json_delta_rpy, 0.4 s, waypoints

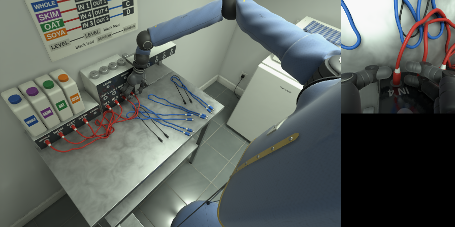R 844 -192 34, 10 20 -97, 14 97 22, 25, tips 0 -24 159, 15 23 160, -15 23 160. Base. Camera 243 391 898, 31 -55 -77, -80 -59 10

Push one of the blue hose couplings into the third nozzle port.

{"arm": {"position": {"x": -25.3, "y": -5.9, "z": 29.0}, "rotation": {"roll": -0.4, "pitch": -0.1, "yaw": 2.0}, "thumb": {"thumb_x": 0.0, "thumb_y": 0.0, "thumb_z": -0.4}, "index": {"index_x": 0.0, "index_y": -0.8, "index_z": -0.5}, "middle": {"middle_x": 0.0, "middle_y": -1.4, "middle_z": 0.0}}, "base": {"forward": -0.2, "left": 0.0, "turn_left": 0.0}}
